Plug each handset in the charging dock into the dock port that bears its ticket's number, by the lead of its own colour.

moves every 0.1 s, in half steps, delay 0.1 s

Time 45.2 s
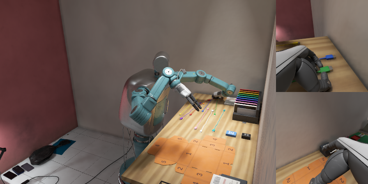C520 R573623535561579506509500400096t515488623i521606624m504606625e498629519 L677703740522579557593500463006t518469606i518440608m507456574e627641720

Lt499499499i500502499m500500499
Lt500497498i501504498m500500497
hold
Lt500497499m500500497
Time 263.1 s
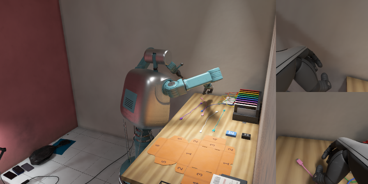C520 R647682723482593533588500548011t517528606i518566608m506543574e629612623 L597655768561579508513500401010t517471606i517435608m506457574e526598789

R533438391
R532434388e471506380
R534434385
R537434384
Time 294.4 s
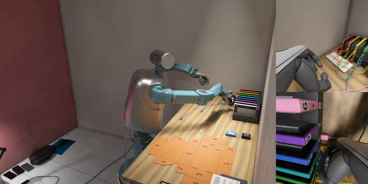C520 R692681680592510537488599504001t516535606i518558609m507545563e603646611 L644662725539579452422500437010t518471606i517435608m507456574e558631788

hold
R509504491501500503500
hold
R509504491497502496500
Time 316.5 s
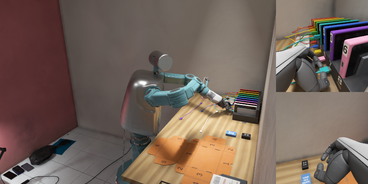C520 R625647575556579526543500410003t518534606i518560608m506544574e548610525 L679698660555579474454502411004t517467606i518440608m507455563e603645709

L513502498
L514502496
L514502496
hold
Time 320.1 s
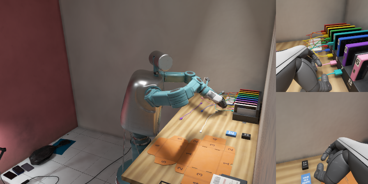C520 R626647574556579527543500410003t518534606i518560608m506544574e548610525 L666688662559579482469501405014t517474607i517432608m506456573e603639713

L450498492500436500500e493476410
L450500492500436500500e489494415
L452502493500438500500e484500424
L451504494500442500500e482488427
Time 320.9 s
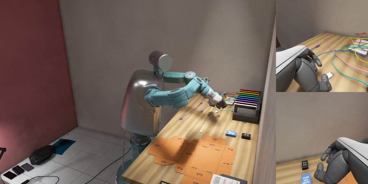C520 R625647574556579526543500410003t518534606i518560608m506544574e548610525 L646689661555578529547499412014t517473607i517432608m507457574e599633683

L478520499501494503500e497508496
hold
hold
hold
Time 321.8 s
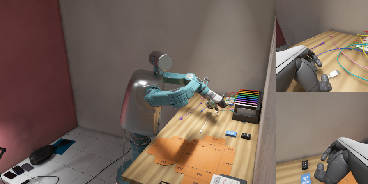C520 R625647574556579526543500410003t518534606i518560608m506544574e548610525 L645694662552579532553500415014t517473607i517432608m507457574e598636681

L527542514500492500500e483550477
L516530508e487534482
L509520505e493520492
L504510502e500510496
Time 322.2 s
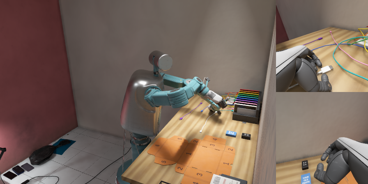C520 R625647574556579526543500410003t518534606i518560608m506544574e548610525 L650702665550579535557500418014t517473607i517432608m507457574e595646677

hold
hold
Lt500499500i500503500
Lt500497500i500505500
hold
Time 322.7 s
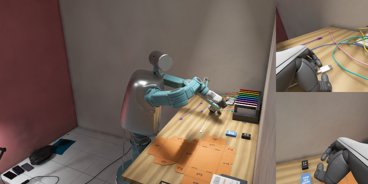C520 R625647574556579527543500410003t518534606i518560608m506544574e548610525 L650703665551579535557500418013t517473606i517433608m507457574e595647677

Lt500496500i500505500
L500504500i501505500
hold
Lt500498500i501505500
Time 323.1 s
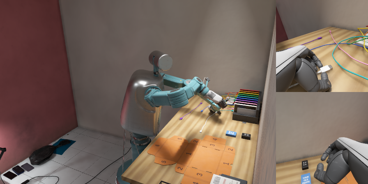C520 R625647574556579527543500410003t518534606i518560608m506544574e548610525 L650703665551579535557500418006t518469606i518439607m507457574e595647677

Lt499500500i499500500
Lt500500499i500501499m500500499
Lt500498498i500502498m500500497
Lt500498499i500502499
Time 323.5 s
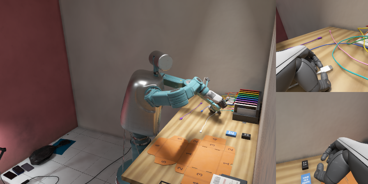C520 R626647574556579526543500410003t518534606i518560608m506544574e548610525 L650703665551579535557500418005t518469606i518440607m507457573e595647677

Lt500497499i501503499m500500497
Lm500500497
Lm500500497
Lm500500497
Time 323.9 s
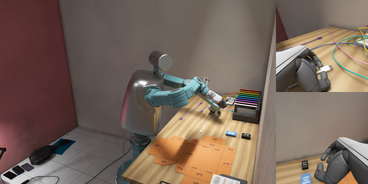C520 R625647574556579527543500410003t518534606i518560608m506544574e548610525 L650703665551579535557500418004t518468606i519440607m507457569e595647677

L500500500m500500497
L500490500
L502474501m500499498
L503456499500502500500t499501500i499503499
L507448495500506500500m500499501
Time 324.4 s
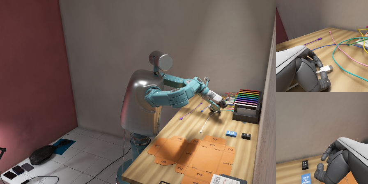C520 R626647574556579527543500410003t518534606i518560608m506544574e548610525 L650700665551579535557500418004t518467606i519440607m507456566e595646678

L511456492500520500500m500500502
L515470492500534500500
L518482491502548501500e522488557
L519488490500558500500e523496569
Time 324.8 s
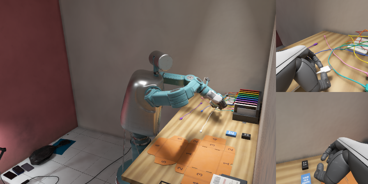C520 R626647574556579527543500410003t518534606i518560608m506544574e548610525 L652692664555579527545499411005t518469606i518441607m507456567e599638683

L519494490500562500500e521488572
L519496490500562500500
L519500490500564500500
L519500490500564500500t500498499i500502499
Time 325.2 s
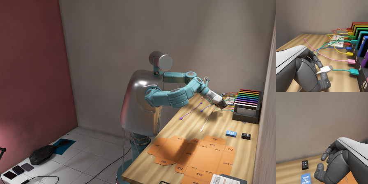C520 R626647574556579527543500410003t518534606i518560608m506544574e548610525 L657690661561579502503500400005t518469606i518441607m507456567e603636698

L519500490500560500500i500503499
L522504489500552500500e501496557
L531514485498536499500t500499500i500502499e500512530
L538530479500522500500
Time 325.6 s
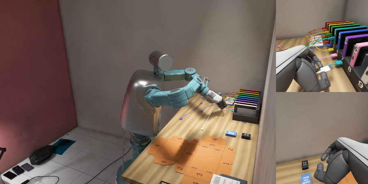C520 R625647574556579527543500410003t518534606i518560608m506544574e548610525 L661690657557579476460500408005t518468606i518440608m507456567e604632711

L536534479500510500500
L527534483
L519524490i500503499
L513516493
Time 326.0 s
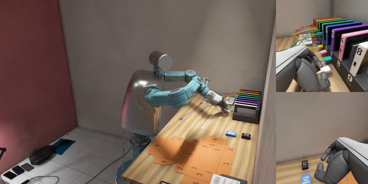C520 R626647574556579526543500410003t518534606i518560608m506544574e548610525 L668696653554579470451500413005t518468606i518440608m507456567e604637708

L506508497
hold
Lm500500501
hold
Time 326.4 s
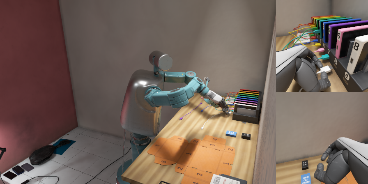C520 R626647574556579526543500410003t518534606i518560608m506544574e548610525 L670699652554579470451500413005t518468607i518440608m507456567e603639706

hold
L505498498501506498500
L510498498502512496500
L510498498502510496500
L506500497
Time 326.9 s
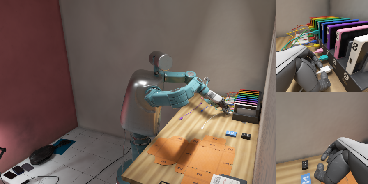C520 R626647574556579527543500410003t518534606i518560608m506544574e548610525 L671698652553578468447501415005t518468607i518440608m507456568e604638708

L505500496
L504500497
L505500498
L504500497
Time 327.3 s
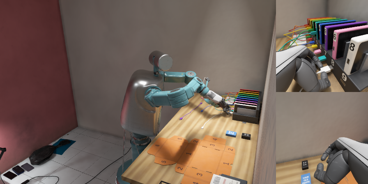C520 R626647574556579526543500410003t518534606i518560608m506544574e548610525 L672698651554578467446502416005t518468607i518440608m507456568e604638707

L504500497
hold
hold
Li501503498
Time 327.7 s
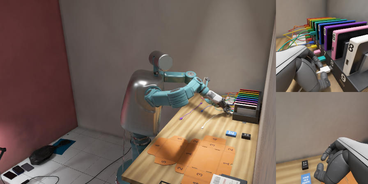C520 R625647575556579526543500410003t518534606i518560608m506544574e548610525 L672698651554578467446502416005t518468606i518440608m507456568e603639706

Lt501497498i501506497
Lt502489495i503513493
L502502501500498500500t503480489i505520487m500500499
Lt503475484i505524482m500500497
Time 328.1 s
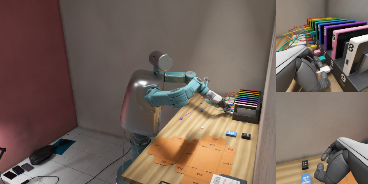C520 R625647575556579526543500410003t518534606i518560608m506544574e548610525 L672698651554578468447502416004t518468606i520441608m507456568e603639706

hold
L503502499500498500500t504473482i506525480m500500497
L505502498m500499497
L508502498500496500500
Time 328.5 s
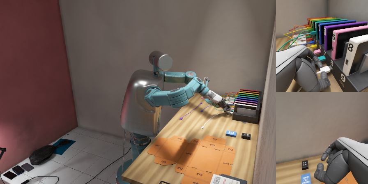C520 R625647574556579526543500410003t518534606i518560608m506544574e548610525 L673698651554578468447502415004t518467607i518441608m507456565e603639706

L508500498500496500500
L511500497500496500500
L513500498
L513500498500498500500
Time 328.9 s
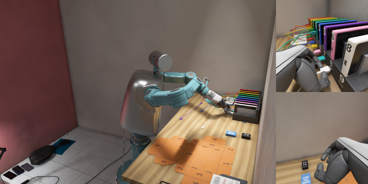C520 R625647575556579526543500410003t518534606i518560608m506544574e548610525 L673698651555578470449502414004t518467607i518441608m507455563e603639704

L515500497
L516502495
L518502496
L518502496
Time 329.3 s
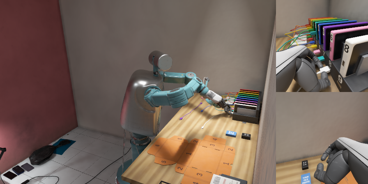C520 R625647575556579526543500410003t518534606i518560608m506544574e548610525 L674698650555578470450502413004t518467607i518441608m507455563e603640703

L517502498
L515502497
hold
hold
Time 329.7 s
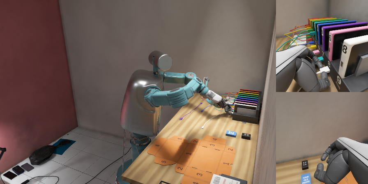C520 R625647575556579526543500410003t518534606i518560608m506544574e548610525 L674698650555578470450502413004t518467607i518441608m507455563e603640702

L507502499500506500500
L502502501500510500500t502479487i504520487
L502502501t500492496i501508496
L502502501499504502500t499500500i500499500
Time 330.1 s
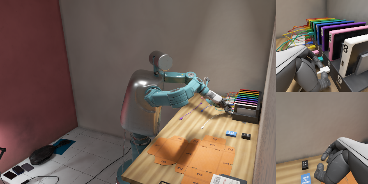C520 R626647574556579526543500410003t518534606i518560608m506544574e548610525 L674698650554578468447503415004t519467607i518441608m507455563e603639704

Lt499502500
Lt500503500i500498500
Lt500503500i500497500
Lt500504500i499495500
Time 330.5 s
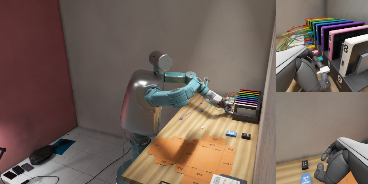C520 R625647574556579526543500410003t518534606i518560608m506544574e548610524 L674698650554578468446502416007t518470607i518441608m507455563e603639705

Li499494501
Lt500501500i499494501
hold
L500498504t500501500i499491501m500501502
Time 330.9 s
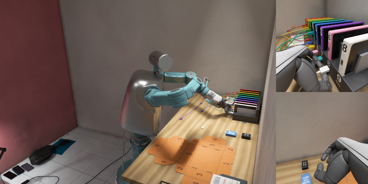C520 R625647574556579527543500410003t518534606i518560608m506544574e548610525 L674698649553578467446502416011t518473607i518438607m507455563e603639704

L489484512i498490501m500501506
L475470521t499501499i498490500
L461458527500502504500i499496500m500500506
L450456530502506510500i500502500m500500506
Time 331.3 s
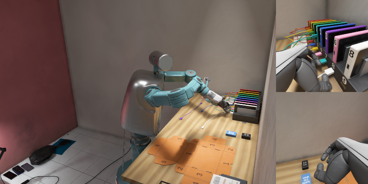C520 R626647575556579527543500410003t518534606i518560608m506544574e548610525 L670694652553578468446502416017t518474607i517428608m507456568e604636708

L444466534504516522500i501505500
L444480534506528535500
L446488533504540540500
L449492532499548540500i500501500
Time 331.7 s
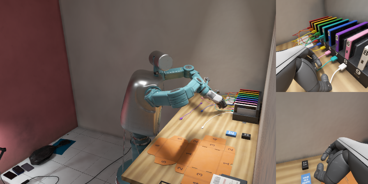C520 R626647574556579527543500410003t518534606i518560608m506544574e548610525 L658688659533587463434493425015t517474606i517432608m507456573e603628722

L449494532495552536500m500500501
L449494532491556529500
L449494532487558520500
L449496532484558514500
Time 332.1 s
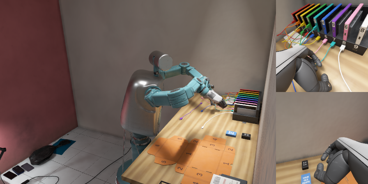C520 R626647574556579527543500410003t518534606i518560608m506544574e548610524 L646687665496589454415473456014t517473606i517433608m507456574e597626740

L446498533479558505500
L445496534478558495500
L445496536476554485500
L445496534475550478500
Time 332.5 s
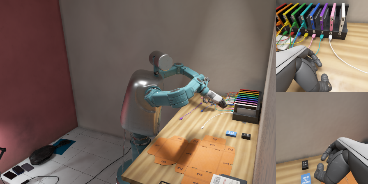C520 R626647574556579527543500410003t518534606i518560608m506544574e548610524 L633685672475581448405470499014t517473606i517433608m507456574e587630758

L444496534479544471500
L444496534483538468500
L444496534485528472500
L448496529489518478500
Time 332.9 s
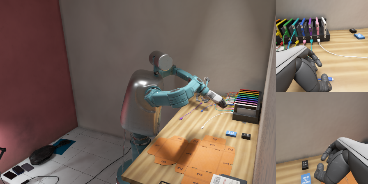C520 R626647574556579527543500410003t518534606i518560608m506544574e547610524 L620684680476579443405495532014t517473606i517433608m507456574e568636775

L466498518495510488500
hold
hold
hold
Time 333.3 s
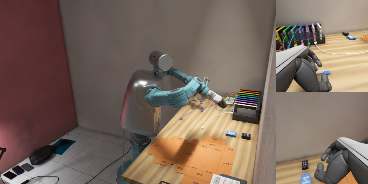C520 R626647574556579527543500410003t518534606i518560608m506544574e548610525 L616684682478579442407501536014t517473606i517433608m507456574e562637778

B499500499
B492499492
B478497479
B463495465
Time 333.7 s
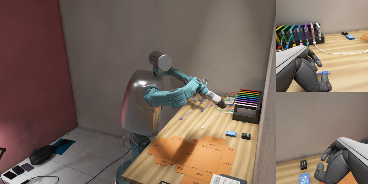C520 R620648571556579525540500408003t518534606i518560608m506544574e540610523 L613684678476579443408500539014t517473606i517433608m507456574e562637775

B452494455
B446494449
B446494448
B451494453
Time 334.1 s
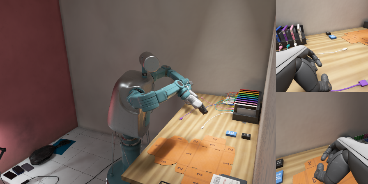C520 R588647554559579517528500404003t518534606i518560608m506544574e509610518 L595684662469579447414500551014t517473606i517433608m507456574e558637767

B460495462
B473497474
B489499489
hold
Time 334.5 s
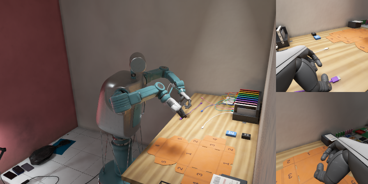C520 R560647545561578511518500402003t518534606i518560608m506544574e474610517 L579684651464579450420501559014t517473606i517433608m507456574e553637758

hold
hold
hold
hold
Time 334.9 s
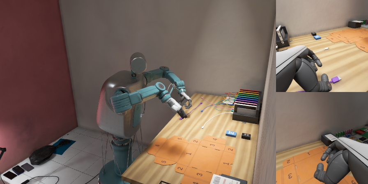C520 R562647545561579511518500402003t518534606i518560608m506544574e474610517 L580684651464579450419500559014t517473606i517433608m507456574e553637758

hold
L490526488
L481552476
L477566470500498500500
L481564472
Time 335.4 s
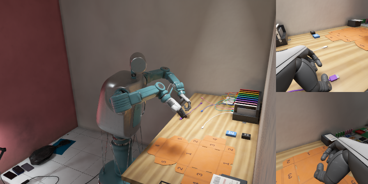C520 R562647545561579511518500402003t518534606i518560608m506544574e474610517 L578689649464579450419500559014t517473606i517433608m507456574e555639756

L484554478
L490542485
L493528492
L496516495
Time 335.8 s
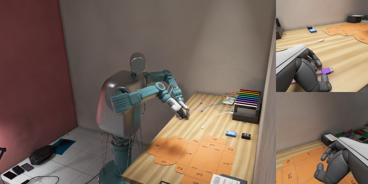C520 R562647545561579511518500402003t518534606i518560608m506544574e474610517 L575701644464579450419500558014t517473606i517433608m507456574e558645752

hold
hold
L500504500t500498500i500503500
Lt500496500i500505500
hold
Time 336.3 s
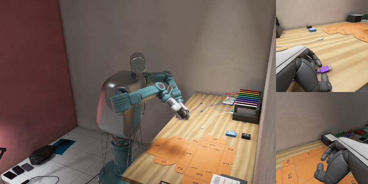C520 R562647545561579511518500402003t518534606i518560608m506544574e474610517 L575703643465579450419501558012t518472606i517435608m507456574e559646751

Lt500496500i501505500
Li501505500
hold
Lt499498500i500505500
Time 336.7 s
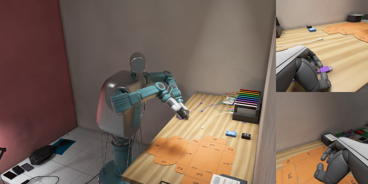C520 R562647545561579511518500402003t518534606i518560608m506544574e474610517 L575703643465579450419501558006t518469606i518439608m507456574e559646751

L500504500t500501500i500501500
Lt500499499i500502498m500500497
Lt500498499
Lt500496499i501503499m500500497
Lm500500497
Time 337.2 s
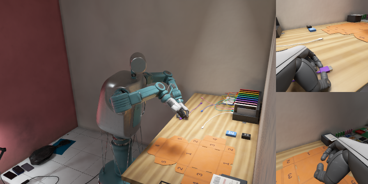C520 R562647545561579511518500402003t518534606i518560608m506544574e474610517 L575703643465579450419501558005t518468605i518441607m507456572e559647751

hold
Lt499498499i500504499m500500497
hold
L500500500m500500497
L500488500
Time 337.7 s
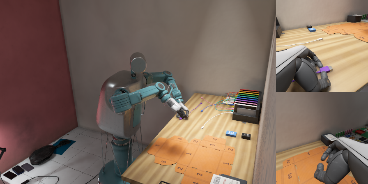C520 R562647545561579511518500402003t518534606i518560608m506544574e474610517 L574703643465579450419501558004t518467606i518440608m507456568e559647751

L500472496m500500497
L501452485t500500499i501503498
L502438471i501503499m499500500
L502426454m500500502e530468469
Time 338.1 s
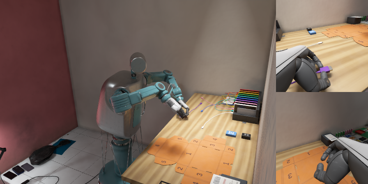C520 R562647545561579511518500402003t518534606i518560608m506544574e474610517 L575695641464579450419500558004t518468606i518440608m507456565e559645751

L504420437
L503416418t500499500
L500416405
L493416399500496500500
